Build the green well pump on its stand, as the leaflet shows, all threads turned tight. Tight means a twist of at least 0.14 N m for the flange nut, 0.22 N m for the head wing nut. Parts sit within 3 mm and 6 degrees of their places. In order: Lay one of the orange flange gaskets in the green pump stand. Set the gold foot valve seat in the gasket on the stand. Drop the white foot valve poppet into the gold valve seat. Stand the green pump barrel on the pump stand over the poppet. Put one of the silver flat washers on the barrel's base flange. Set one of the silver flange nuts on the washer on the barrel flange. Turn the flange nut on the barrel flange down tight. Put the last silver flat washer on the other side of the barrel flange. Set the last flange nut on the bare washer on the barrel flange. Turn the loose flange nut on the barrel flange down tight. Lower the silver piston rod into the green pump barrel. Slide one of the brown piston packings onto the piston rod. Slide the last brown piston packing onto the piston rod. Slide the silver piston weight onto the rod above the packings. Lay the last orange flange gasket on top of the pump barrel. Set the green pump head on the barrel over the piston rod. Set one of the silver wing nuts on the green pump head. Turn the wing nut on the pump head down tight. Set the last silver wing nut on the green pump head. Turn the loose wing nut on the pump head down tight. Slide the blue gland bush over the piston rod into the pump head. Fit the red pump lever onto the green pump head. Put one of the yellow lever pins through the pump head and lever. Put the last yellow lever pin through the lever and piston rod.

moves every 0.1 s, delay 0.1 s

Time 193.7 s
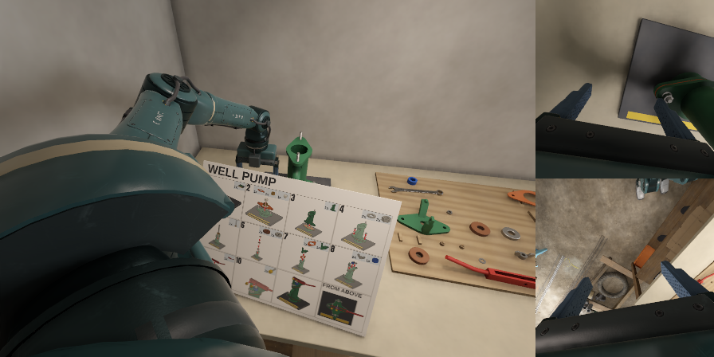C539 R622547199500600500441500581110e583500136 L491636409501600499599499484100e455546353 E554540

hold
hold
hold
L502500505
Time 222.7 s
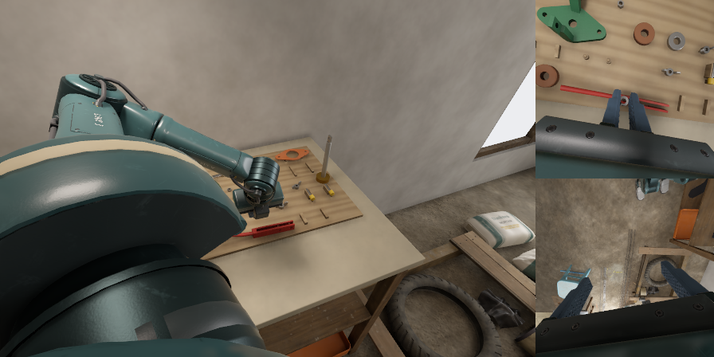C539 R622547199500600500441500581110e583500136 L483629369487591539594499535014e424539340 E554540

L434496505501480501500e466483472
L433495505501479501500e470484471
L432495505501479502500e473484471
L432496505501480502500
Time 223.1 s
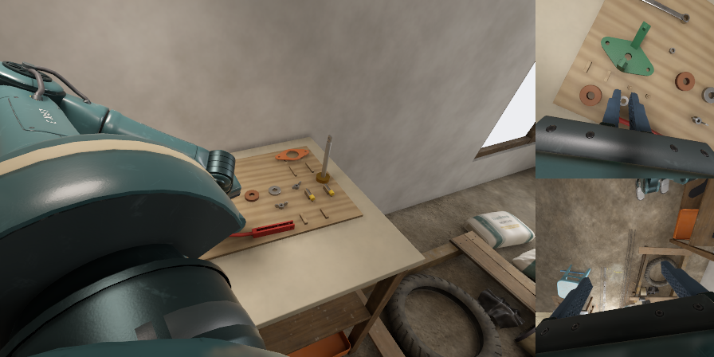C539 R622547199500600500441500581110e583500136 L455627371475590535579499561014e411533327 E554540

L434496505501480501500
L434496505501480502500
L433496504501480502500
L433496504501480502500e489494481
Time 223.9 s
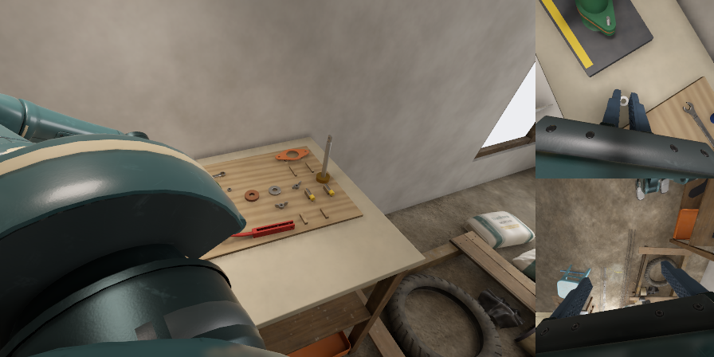C539 R622547199500600500441500581110e583500136 L399624375455588516532499595014e402526313 E554540

L437497503500481502500e499508501
L444505501500486501500
L454513500500491501500
L466516498
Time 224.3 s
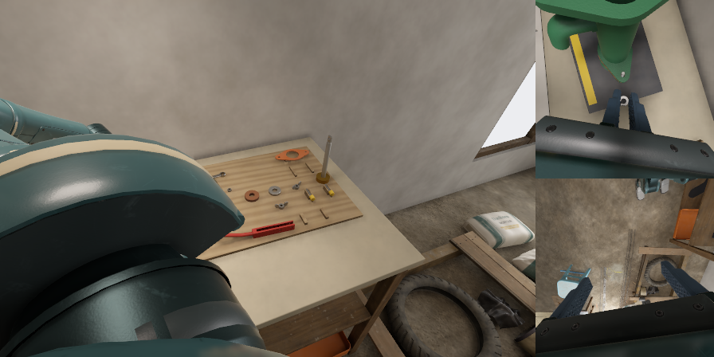C539 R622547199500600500441500581110e583500136 L373625375451587504508499600014e402530315 E554540

L478515498
L489509498
L497503500
L500500500
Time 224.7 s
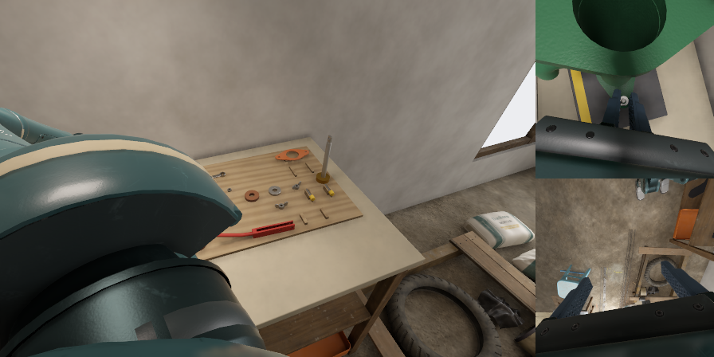C539 R622547199500600500441500581110e583500135 L365630375451587503506499600014e403533317 E554540

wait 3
L500501500
L500504501
L500506501
L500505501
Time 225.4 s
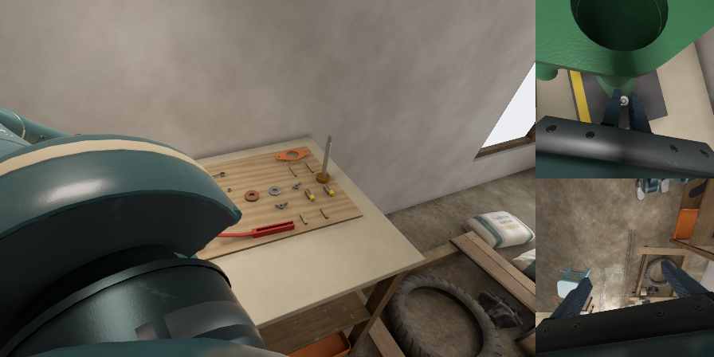C539 R622547199500600500441500581110e583500136 L365631375451587503506499600014e404534317 E554540

L500503500
L500503500
L500503500
L501504500
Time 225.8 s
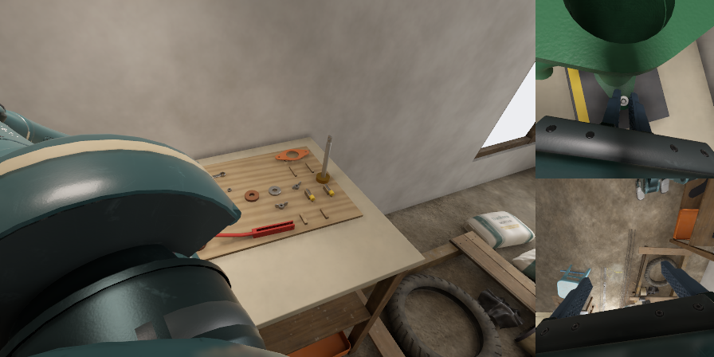C539 R622547199500600500441500581110e583500136 L365632375451587503506500600014e404534318 E554540

L500505500
L500506500
L500506500
L500506500
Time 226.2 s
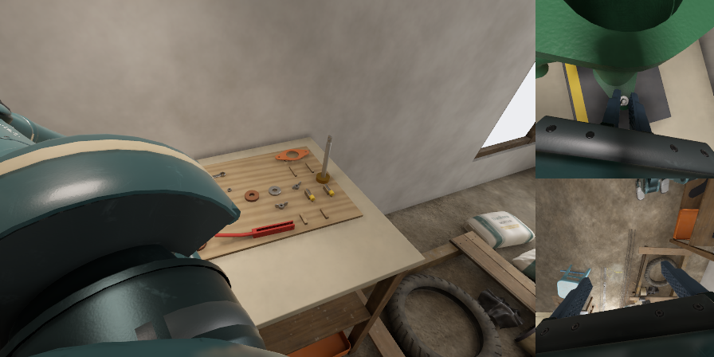C539 R622547199500600500441500581110e583500136 L365635375451587503506499600014e405535319 E554540

L500505500
L500503501
L500500500
hold
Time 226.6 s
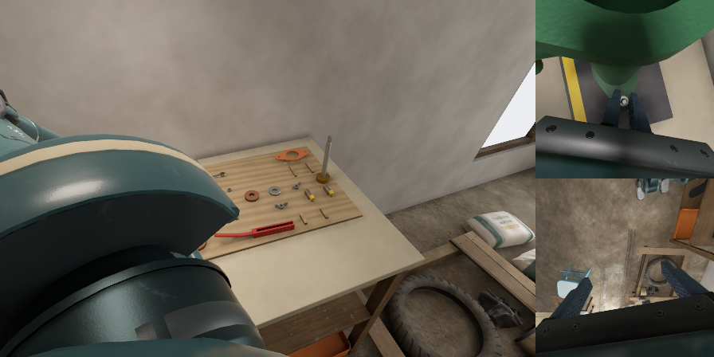C539 R622547199500600500441500581110e583500136 L365636375451587503506499600014e405536320 E554540

hold
hold
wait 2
L500500500500500500507
hold
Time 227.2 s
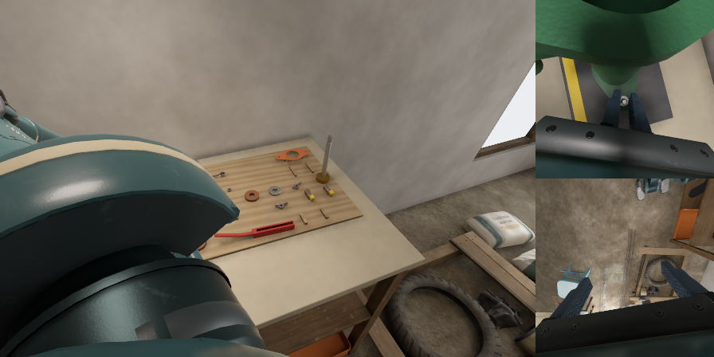C539 R622547199500600500441500581110e583500135 L365636375451587503506499600014e405536320 E554540

hold
hold
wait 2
L508491501501499500500
L517483503
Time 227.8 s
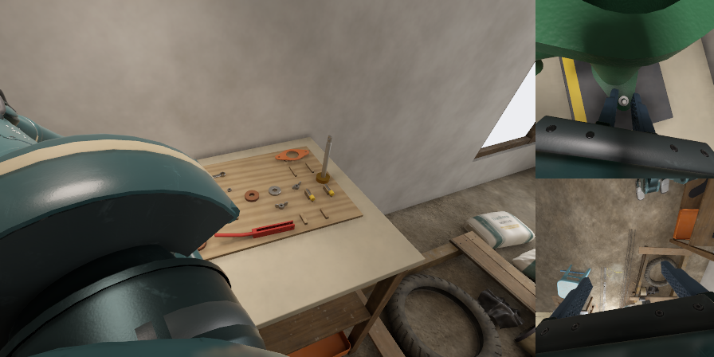C539 R622547199500600500441500581110e583500135 L365635375451587503506499600021e405535319 E554540

L529478507500501500500
L539481512500502500505
L549489518500504500500e505497507
L556498522500505501500e510505515
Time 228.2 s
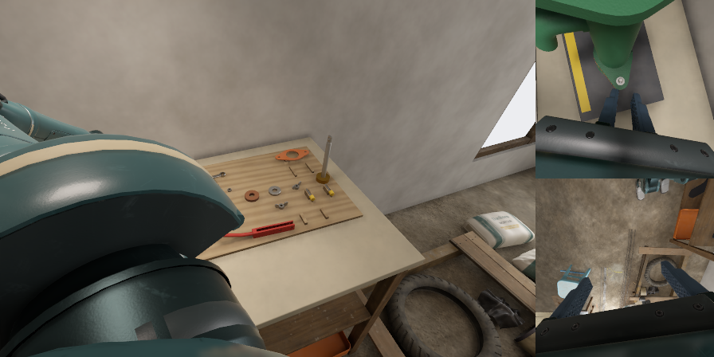C539 R622547199500600500441500581110e583500136 L379627379451587505507499600026e405530319 E554540

L561502524500505501500e515509522
L560502524500505500500e517509523
L560502524500505500500e520510524
L560502524500505500500e523513526
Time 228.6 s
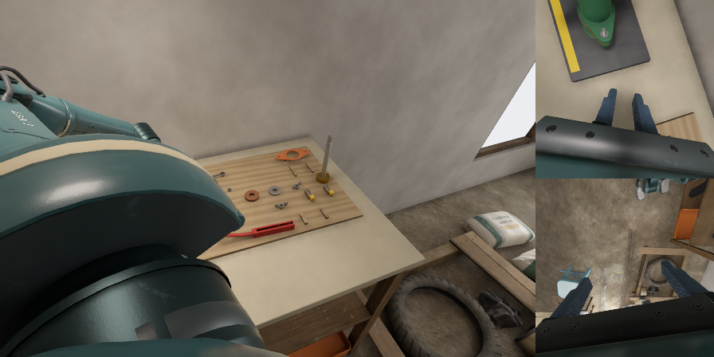C539 R622547199501600500441500581110e583500135 L403628388451587508515499599026e412534329 E554540

L561502524500505500500e526514526
L559501524500505500500e528514525
L559502523500505501500
L559502523500505501500
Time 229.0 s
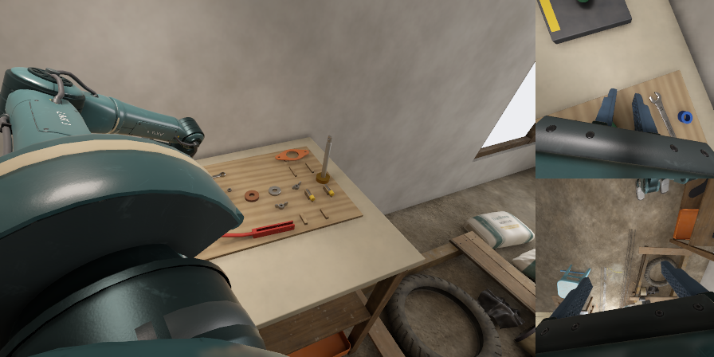C539 R622547199500600500441500581110e583500136 L429628398451587512522499598026e424540340 E554540

L559506523500505500500
L557511523500505500500
L550517520501504500500
L541521516501504500500
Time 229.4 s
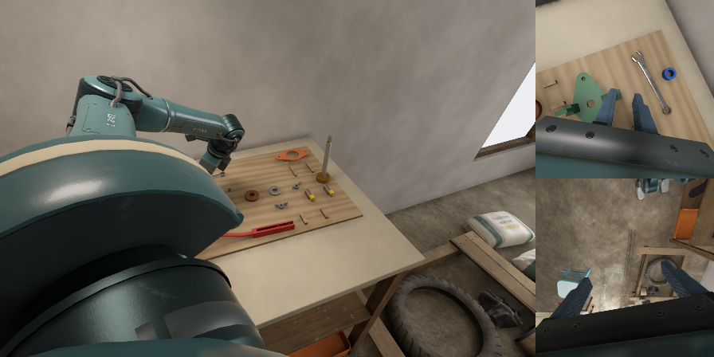C539 R622547199500600500441500581110e583500136 L453631408452586515528499596026e442547349 E554540

L528520511
L521517508500502500500e527511505
L511509505e516503502
hold
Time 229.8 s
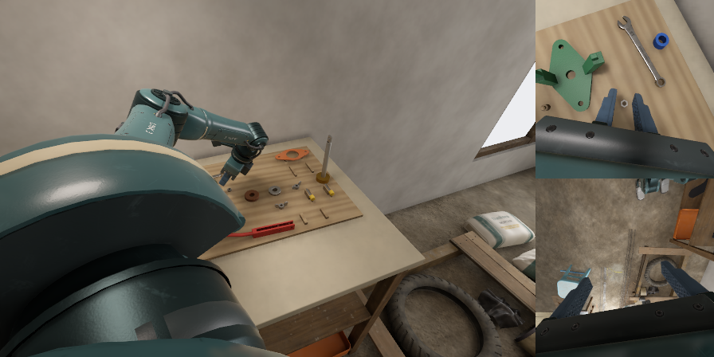C539 R622547199501600500441500581110e583500135 L464639412452586516532499595026e453552352 E554540

L499500500
hold
hold
hold
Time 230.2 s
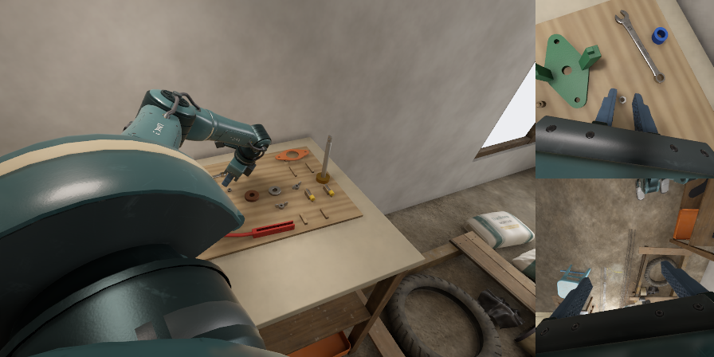C539 R622547199500600500441500581110e583500135 L465639413452586517532499595026e453552352 E554540

L499502500500493500500
L499505500500485500500
L501511500500482500500
L501516500500485500500
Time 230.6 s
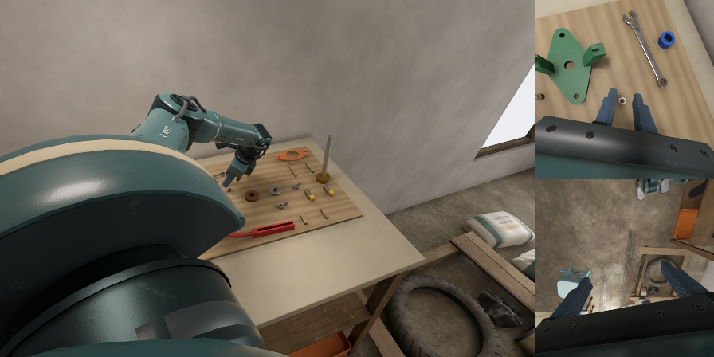C539 R622547199500600500441500581110e583500135 L464642413450586508515499599026e459556352 E554540

L500518500500491500500
L500517500
L500511500
hold
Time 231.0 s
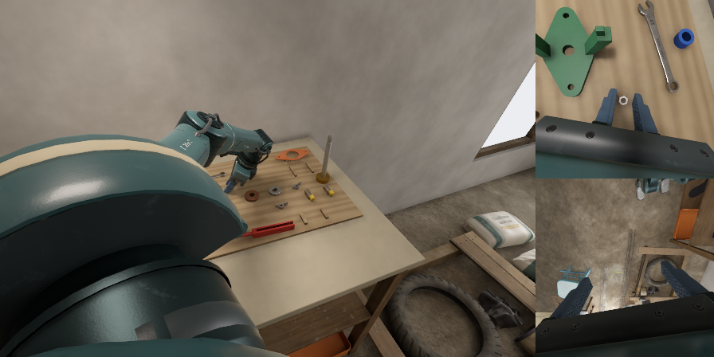C539 R622547199500600500441500581110e583500135 L464648412449586504507500600026e467562351 E554540

hold
L500500500500500500481
hold
hold
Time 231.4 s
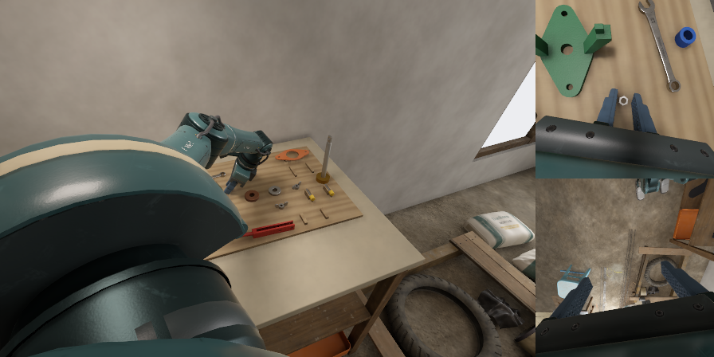C539 R622547199500600500441500581110e583500136 L464649413449586504507500600015e467562351 E554540

hold
hold
hold
hold
L500500500500500500504
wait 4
L500487500
L497474499
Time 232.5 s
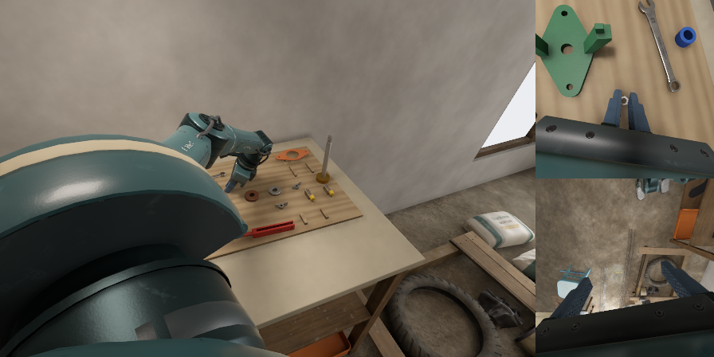C539 R622547199500600500441500581110e583500135 L464648412449586504507500600012e465561352 E554540

L482465494
L466464486
L453466481
L446471478499499500500
